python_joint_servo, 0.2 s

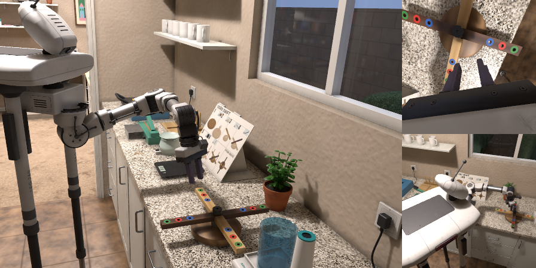R joints -45 106 82 103 82 84 -32, 768 -89 1073, 22 -6 -97, -46 -89 -5, 33. Torso joints 670. Base. Camera 1034 -1193 1626, -21 92 -33, 97 24 4
arm.servo_j([-0.785, 1.850, 1.429, 1.797, 1.430, 1.472, -0.561])
arm.gripper.move(0.033)
torso.move(0.670)
base.move(0.000, 0.000, 0.000)

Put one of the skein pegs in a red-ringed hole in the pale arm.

arm.servo_j([-0.787, 1.849, 1.428, 1.796, 1.429, 1.472, -0.559])
base.move(0.000, 0.008, 0.020)
